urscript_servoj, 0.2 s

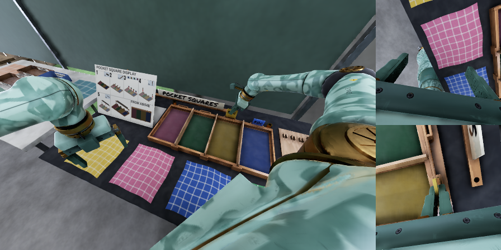R joints 87 82 -109 75 130 -57 -38, 433 -576 884, 28 19 -94, 57 -82 0, 5. L joints 99 22 -92 101 127 -108 114, 440 52 1032, 0 0 -100, 0 -100 0, 110. Torso joints 353. Base. Head -35 48. Camera 125 -46 1387, 55 -38 -74, -58 -82 0
servoj([1.5201, 1.4325, -1.9100, 1.3048, 2.2628, -1.0018, -0.6658]) # right
rq_move(243) # right
servoj([1.7259, 0.3801, -1.6023, 1.7714, 2.2106, -1.8791, 1.9913]) # left
rq_move(0) # left
set_torso([0.353])
set_base([0.000, 0.000, 0.0000])
set_head([-0.6129, 0.8389])

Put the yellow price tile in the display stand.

servoj([1.5175, 1.4320, -1.9106, 1.3045, 2.2625, -0.9977, -0.6665]) # right
rq_move(254) # right
set_base([0.000, 0.000, 0.0003])
